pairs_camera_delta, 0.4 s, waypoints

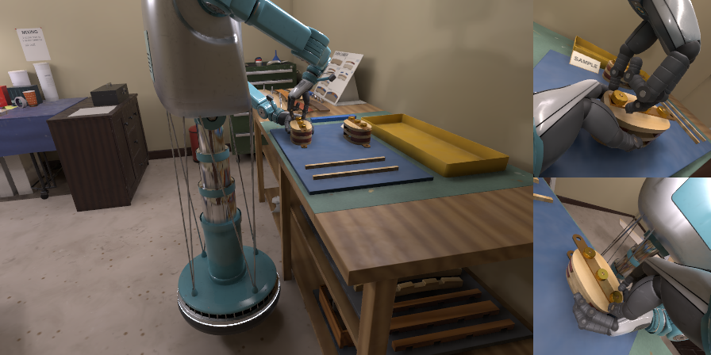R 126 -244 1280, 4 91 42, -90 22 -38, 17, tips 16 25 124, 15 69 125, 6 44 74. L 131 -183 1268, 12 67 -74, -99 4 -12, 70, tips 16 -3 125, 22 -90 125, 4 -87 125. Base. Camera 1266, -5 -91 -41

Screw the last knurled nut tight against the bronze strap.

R: position x=+1 y=+0 z=+0 rotation rx=-0.3 ry=-0.6 rz=-0.6 grip=-6 thumb thumb_x=-1 thumb_y=+5 thumb_z=+0 index index_x=+0 index_y=-5 index_z=+0 middle middle_x=+0 middle_y=+0 middle_z=+0 | L: position x=+0 y=+1 z=+1 rotation rx=+0.0 ry=-0.4 rz=+0.7 grip=-15 thumb thumb_x=+3 thumb_y=-20 thumb_z=-1 index index_x=-1 index_y=+16 index_z=+0 middle middle_x=-2 middle_y=+4 middle_z=+0 | base forward=+0 left=+0 turn_left=+0.0
